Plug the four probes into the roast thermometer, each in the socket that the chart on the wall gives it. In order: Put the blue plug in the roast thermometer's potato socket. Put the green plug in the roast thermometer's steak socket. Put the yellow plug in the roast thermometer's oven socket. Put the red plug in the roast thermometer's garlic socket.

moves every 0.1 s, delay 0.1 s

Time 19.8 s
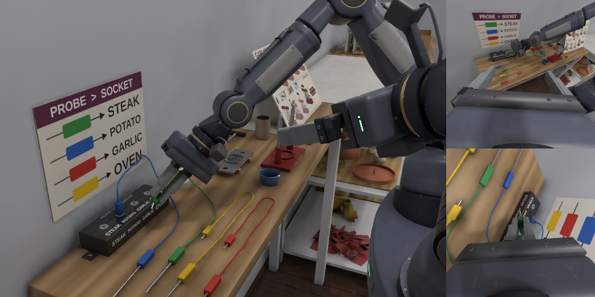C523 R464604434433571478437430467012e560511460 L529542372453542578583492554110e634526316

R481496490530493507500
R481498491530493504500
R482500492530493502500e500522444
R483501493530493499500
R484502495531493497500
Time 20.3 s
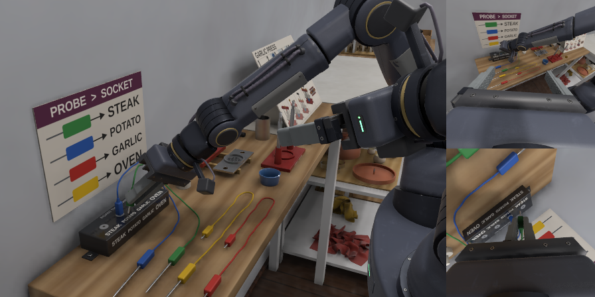C523 R454603428428569507450456425012e560519428 L529542372453541578583492554110e634526316

R485503496529494495500
R484507497525495494500
R483509497520495494500
R485510500511497496500
R488509502
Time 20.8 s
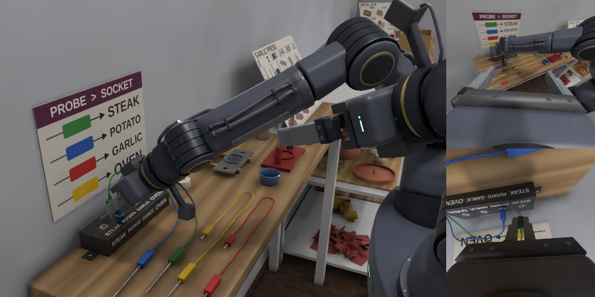C523 R444606426433567531457499410012e553533421 L529542372453541578583492554110e634526316

R494505502
hold
hold
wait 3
R501500501
R501502501
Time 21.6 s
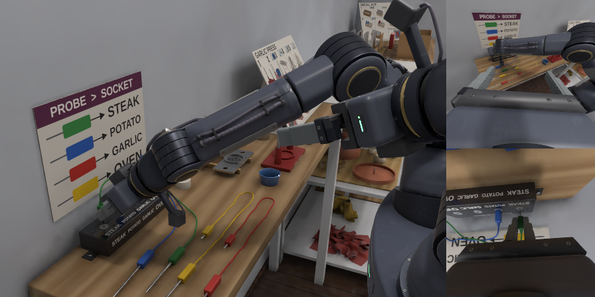C523 R442608426433567531458500409012e551535421 L529542372453541578584492554110e634526316

R501503501
R501503501
R502504500
R502505500
R501503500
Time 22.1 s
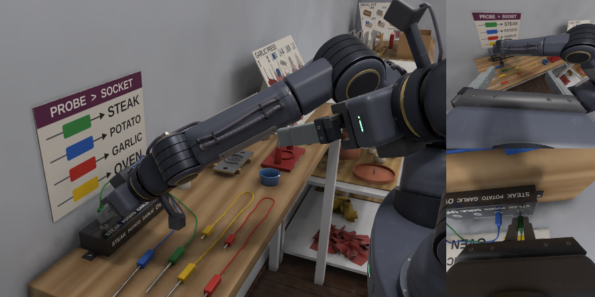C523 R442610427433567532458500409012e551536421 L529542372453541578584492554110e634526316

hold
hold
R501506500
R501511500
R501514500
